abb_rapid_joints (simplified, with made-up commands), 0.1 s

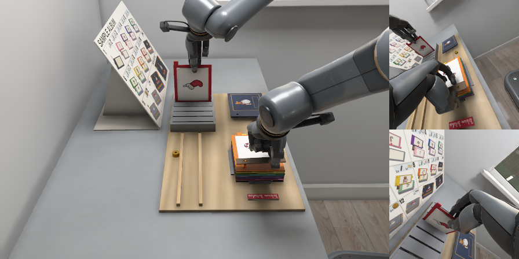R joints 81 38 -89 74 65 -102 137, 672 -209 159, 1 -6 -100, 11 -99 6, 9, tips 17 34 124, 25 60 125, 6 60 125, -13 40 66. L joints 87 68 -113 120 99 -17 -17, 468 101 63, -8 -1 -100, -30 95 1, 6, tips 16 -30 108, 25 -60 109, 6 -45 64, -13 -42 57. Torso joints 670. Base. Camera 551 816 582, 10 -84 -53, -99 -11 -1
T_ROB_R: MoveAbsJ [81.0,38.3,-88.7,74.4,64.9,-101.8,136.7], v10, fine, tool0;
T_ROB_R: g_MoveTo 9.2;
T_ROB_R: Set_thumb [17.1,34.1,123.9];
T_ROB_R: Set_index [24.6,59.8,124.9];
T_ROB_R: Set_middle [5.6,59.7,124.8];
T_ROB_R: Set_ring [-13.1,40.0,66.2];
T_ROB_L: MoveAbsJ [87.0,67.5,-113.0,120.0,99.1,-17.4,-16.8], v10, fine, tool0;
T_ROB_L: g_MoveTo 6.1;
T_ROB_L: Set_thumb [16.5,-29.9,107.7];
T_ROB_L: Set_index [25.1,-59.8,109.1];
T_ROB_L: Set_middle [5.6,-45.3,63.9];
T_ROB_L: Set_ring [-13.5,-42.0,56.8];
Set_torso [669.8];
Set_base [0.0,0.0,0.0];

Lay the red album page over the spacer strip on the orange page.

T_ROB_R: MoveAbsJ [80.7,38.4,-88.7,74.5,64.7,-101.6,136.8], v30, fine, tool0;
T_ROB_R: g_MoveTo 9.3;
T_ROB_R: Set_index [24.7,59.7,124.9];
T_ROB_R: Set_middle [5.6,59.8,124.0];
T_ROB_R: Set_ring [-13.3,39.9,66.4];
T_ROB_L: MoveAbsJ [87.2,67.3,-113.6,120.3,97.9,-17.0,-15.6], v30, fine, tool0;
T_ROB_L: g_MoveTo 0.0;
T_ROB_L: Set_thumb [18.1,-41.8,102.5];
T_ROB_L: Set_index [24.1,-48.8,103.1];
T_ROB_L: Set_middle [5.6,-45.4,63.9];
T_ROB_L: Set_ring [-13.3,-42.1,56.7];
